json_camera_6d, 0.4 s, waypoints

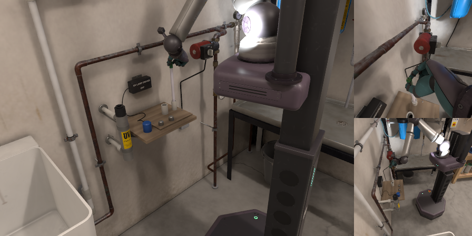R -23 -268 1350, -39 44 81, 73 -39 56, 1, tips 21 31 124, 21 59 125, 6 36 72, -9 33 67, -20 34 62. Base. Camera 663, -6 -88 -47
{"arm": {"position": [-0.023, -0.268, 1.350], "rotation": [-0.564, -0.808, 0.169, 0.728, -0.391, 0.563], "gripper": 0.001, "thumb": [0.021, 0.031, 0.124], "index": [0.021, 0.059, 0.125], "middle": [0.006, 0.036, 0.072], "ring": [-0.009, 0.033, 0.067], "little": [-0.020, 0.034, 0.062]}, "base": [0.000, 0.000, 0.000]}

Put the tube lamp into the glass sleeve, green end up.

{"arm": {"position": [-0.024, -0.276, 1.346], "rotation": [-0.564, -0.808, 0.170, 0.728, -0.390, 0.563], "gripper": 0.000, "thumb": [0.021, 0.041, 0.122], "index": [0.020, 0.052, 0.123], "middle": [0.006, 0.035, 0.073], "ring": [-0.010, 0.033, 0.066], "little": [-0.019, 0.034, 0.062]}, "base": [0.000, 0.000, 0.000]}
